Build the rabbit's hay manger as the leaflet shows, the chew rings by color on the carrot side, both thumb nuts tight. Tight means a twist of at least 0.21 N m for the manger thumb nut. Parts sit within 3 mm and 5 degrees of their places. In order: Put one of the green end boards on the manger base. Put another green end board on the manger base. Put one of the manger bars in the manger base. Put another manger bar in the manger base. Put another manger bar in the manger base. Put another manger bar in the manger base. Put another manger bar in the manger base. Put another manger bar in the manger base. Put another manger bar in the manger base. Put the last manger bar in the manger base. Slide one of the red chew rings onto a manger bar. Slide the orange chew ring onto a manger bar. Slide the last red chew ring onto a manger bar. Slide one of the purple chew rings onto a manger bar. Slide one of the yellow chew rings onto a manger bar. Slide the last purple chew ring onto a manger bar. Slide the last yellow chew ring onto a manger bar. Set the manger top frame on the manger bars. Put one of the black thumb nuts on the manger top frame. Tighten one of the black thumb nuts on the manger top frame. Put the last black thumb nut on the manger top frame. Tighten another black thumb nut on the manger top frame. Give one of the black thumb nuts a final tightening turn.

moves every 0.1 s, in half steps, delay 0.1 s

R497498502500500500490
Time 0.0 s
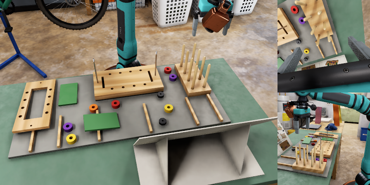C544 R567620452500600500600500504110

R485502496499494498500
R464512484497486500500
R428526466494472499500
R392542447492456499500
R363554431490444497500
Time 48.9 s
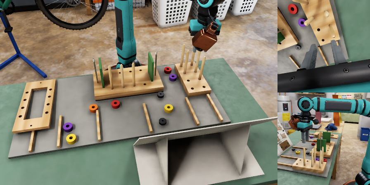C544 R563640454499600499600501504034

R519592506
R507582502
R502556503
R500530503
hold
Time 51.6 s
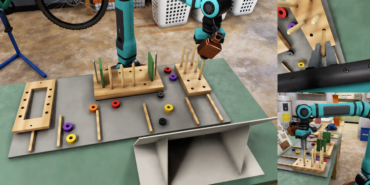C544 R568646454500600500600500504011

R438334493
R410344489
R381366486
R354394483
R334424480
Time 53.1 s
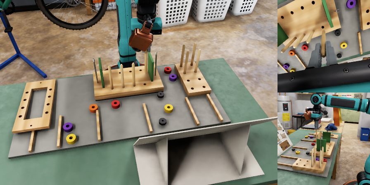C544 R504636445500600500600500504011

R497552502
hold
hold
R500502503
hold
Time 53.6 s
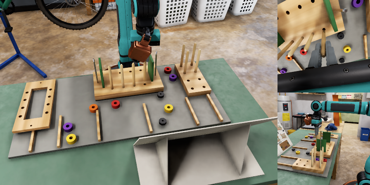C544 R504645445500600500600500504011

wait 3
R501498502
hold
hold
R500514503
R500528503
R500542503
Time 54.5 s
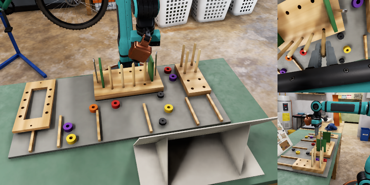C544 R504646445500600500600500504011

R501544502
R501546502
R500544503
R498534501
hold
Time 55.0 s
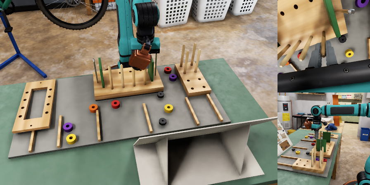C544 R504654445500600500600500504011

hold
hold
hold
R500500503500500500513
hold
hold
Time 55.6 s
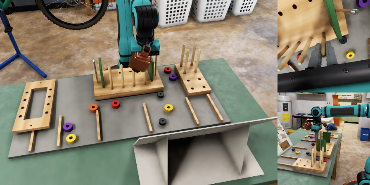C544 R504656445500600500600500504021

hold
hold
hold
hold
R501494502
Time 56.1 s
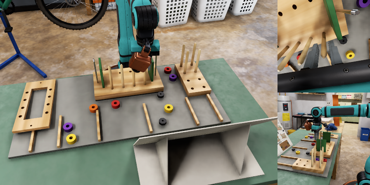C544 R504656445500600500600500504024

R501472502
R501442502
R500400503
R501374504
R505380506
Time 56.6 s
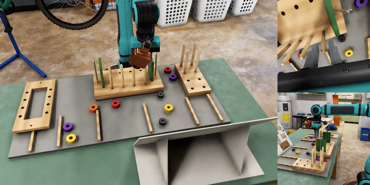C544 R504652445500600500600500504024

R513406511500500500510
R532444526
R556474543
R591494570
R618504590
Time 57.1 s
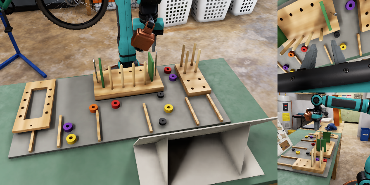C544 R506634447500600500600500504034

R638508605
R646510612
R647516613
R642526610
R619538592
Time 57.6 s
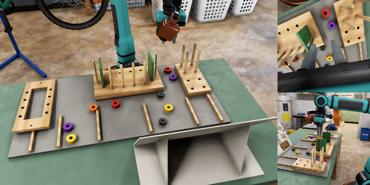C544 R532635465499600499600501504034

R590552573
R557574548
R533592528
R516596515
R508586507
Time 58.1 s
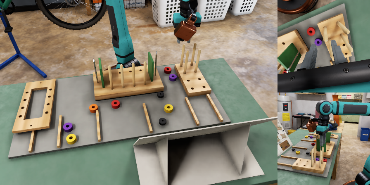C544 R548644478499600499600501504034

R504558505
R500532503
hold
hold
hold
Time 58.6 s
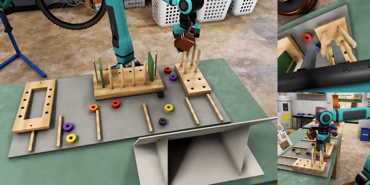C544 R550657479500600500600500504034

hold
R500498503500500500466
hold
hold
hold
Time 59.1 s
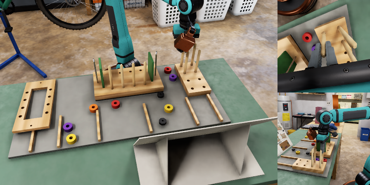C544 R550657479500600500600500504011

R498494501
R498472501
R498442501
R496398501
R487362499
R465340496
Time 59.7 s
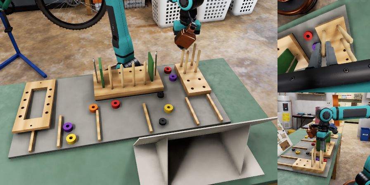C544 R550651479500600500600500504011

R440338492
R401358486
R367388481
R339422476
R325450474
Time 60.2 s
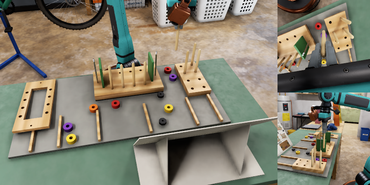C544 R540626477500600500600500504011

R322472474
R324486472
R328502474
R328518474
R331540475
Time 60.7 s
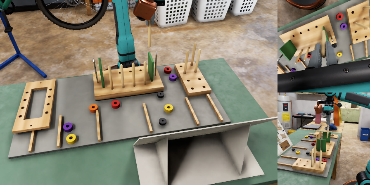C544 R506618471501600500600499504011

R332564474
R339590476
R350612478
R372618484
R402606487
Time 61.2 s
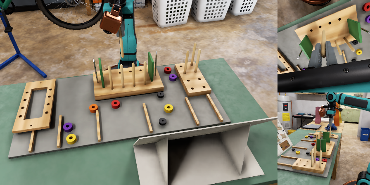C544 R478627466501600500600499504011

R434580494
R462550498
hold
hold
hold
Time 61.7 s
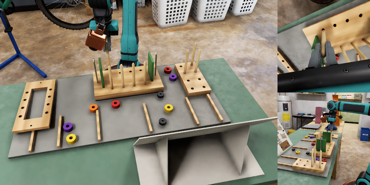C544 R463644464500600500600500504011

hold
hold
R500514500
R500528500
R500542500
R501546502
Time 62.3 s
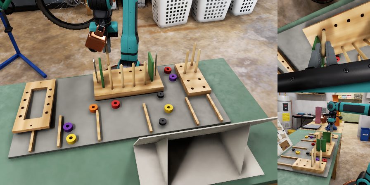C544 R462646464500600500600500504011

R500546503
R500544503
R500532503
hold
R501508502
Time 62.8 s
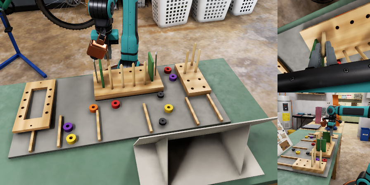C544 R462655464500600500600500504011

hold
hold
R500500500500500500513
hold
hold
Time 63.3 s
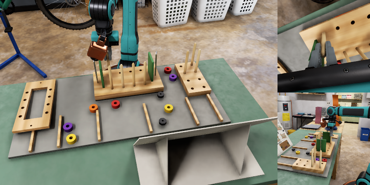C544 R462656464500600500600500504014

R500498503
hold
hold
hold
R500472503
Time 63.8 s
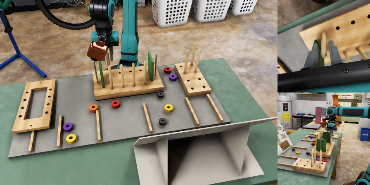C544 R462656464500600500600500504024

R501442502
R501398502
R505370504
R514374505
R528398507500500500510
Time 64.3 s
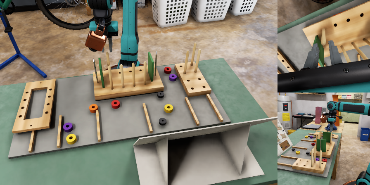C544 R463642464500600500600500504024

R558434512
R589462517
R624482524
R644490528
R660496532
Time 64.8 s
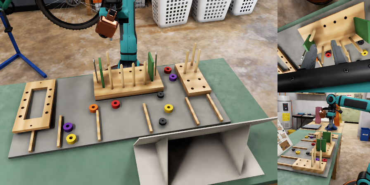C544 R476631466499600500600501504034

R665498533
R670498532
R670498532
R672498533
R674500534
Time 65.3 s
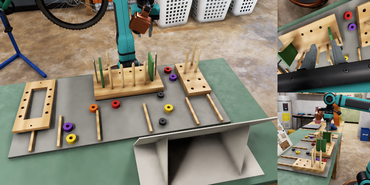C544 R507631471499600500600501504034

R676500535
R682504536
R684510534
R682522536
R665536533
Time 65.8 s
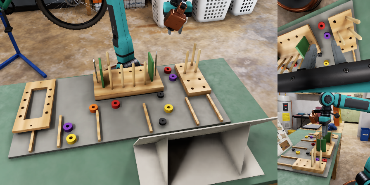C544 R537631476499600499600501504034

R632558528
R594580520
R559600514
R534608510
R518602507
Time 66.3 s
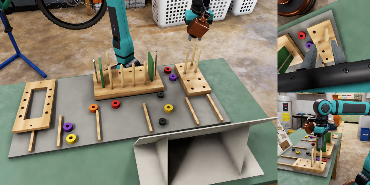C544 R562645481499600500600501504034

R506580505
R502550503
R500524503
hold
hold
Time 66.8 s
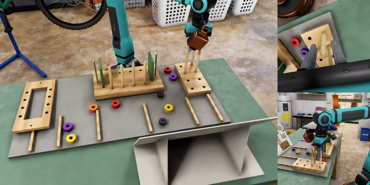C544 R563657482500600500600500504034

hold
R498498501499500498466
hold
hold
hold
R498496501
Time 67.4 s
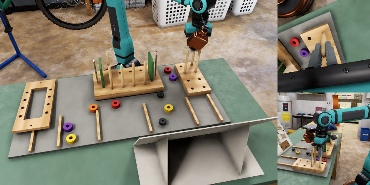C544 R563657482500600500600500504011

R498476501
R498450501
R496408501
R491374501
R477346499
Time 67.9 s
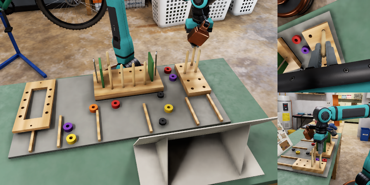C544 R563650481500600499600500504011

R458332496
R429336490
R401348486501500502500
R370376481
R346406476
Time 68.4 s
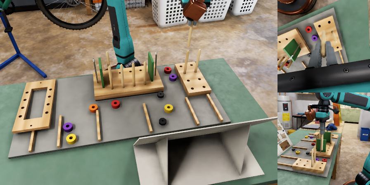C544 R553621479501600500600499504011

R328436474
R318460472
R317482473
R321500472
R325524474
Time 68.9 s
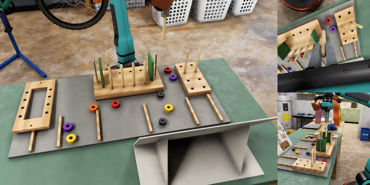C544 R525610474501600500600499504011

R328546474
R335576474
R346602476
R364624480
R382640484
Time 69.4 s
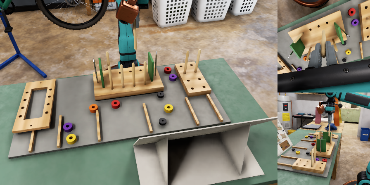C544 R491622468501600500600499504011

R405632488
R430614492
R453580497
R474546499
hold
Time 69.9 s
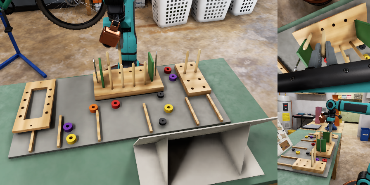C544 R476642466500600500600500504011

R496506501
hold
hold
R500502503
R500514503
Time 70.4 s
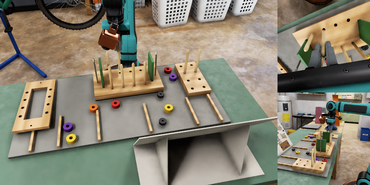C544 R474645466500600500600500504011

R500530503
R500540503
R500546503
R500546503
R500546503
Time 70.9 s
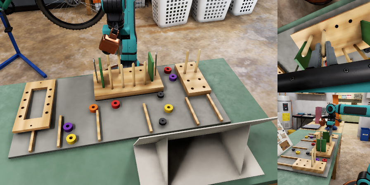C544 R474651466500600500600500504011

R500534503
hold
hold
hold
R500502500500500500513
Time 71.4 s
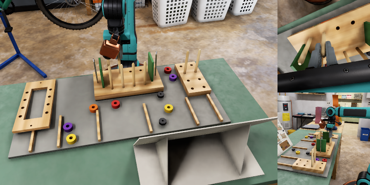C544 R474656466500600500600500504011

hold
hold
R500498503
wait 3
R501472502
R501442502
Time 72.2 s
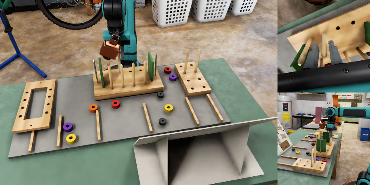C544 R474656466500600500600500504024

R504406502
R507386502
R520400503
R538426502500500500510
R576456502
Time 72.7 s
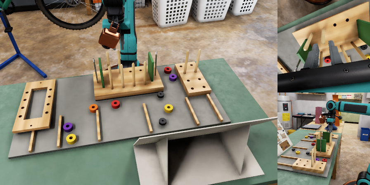C544 R475642466500600500600500504024

R613476502
R644488501
R663494503
R674498502
R683498503
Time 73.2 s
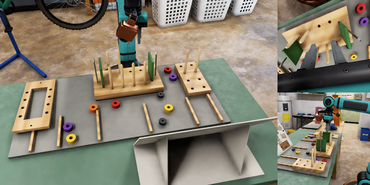C544 R495636466499600500600501504034

R687500502
R690502503
R686510503
R680516502
R650532502
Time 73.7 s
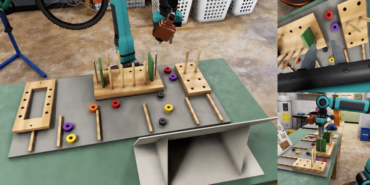C544 R529636465499600500600501504034

R614544504
R574568503
R544588503
R523594501
R510586503
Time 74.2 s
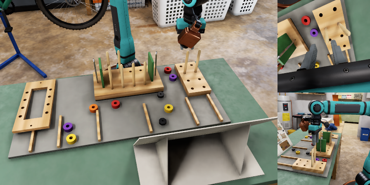C544 R551646465499600500600501504034

R502560503
hold
hold
hold
hold
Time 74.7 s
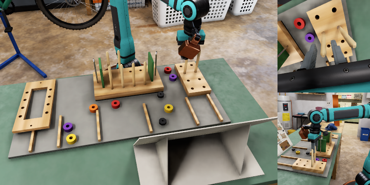C544 R552657466500600500600500504034

hold
R498498501500500500466
hold
hold
hold
R500484503
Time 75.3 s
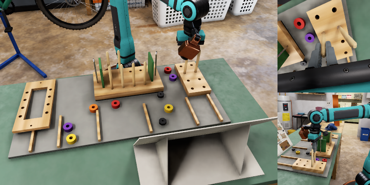C544 R552658465500600500600500504011

R500458503
R497420502
R490378503
R477344502
R458324503
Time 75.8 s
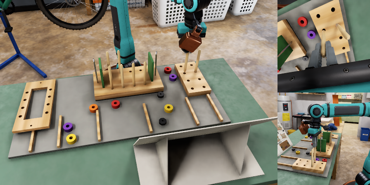C544 R552646465500600500600500504011

R432322505
R401336507
R368362509
R339400511
R319444510
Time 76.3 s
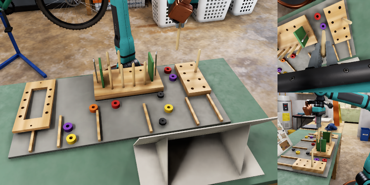C544 R536616466501600500600499504011

R311490512
R315538511
R332584511
R355620509
R380648508
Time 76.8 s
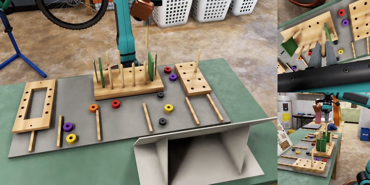C544 R503618467501600500600499504011

R403652506
R429634505
R452600505
R474560504
R488530504
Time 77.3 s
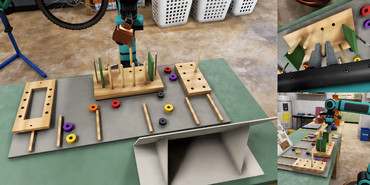C544 R488642468500600500600500504011

hold
hold
hold
hold
R500514503
R500530503
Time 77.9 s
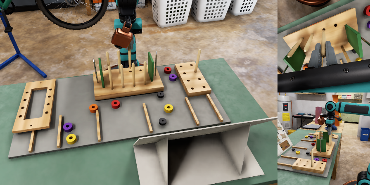C544 R487645468500600500600500504011

R500542503
R500546503
R500546503
R500544503
R500534503
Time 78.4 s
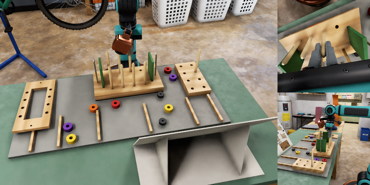C544 R487652468500600500600500504011

hold
hold
hold
hold
R500500503500500500513
hold
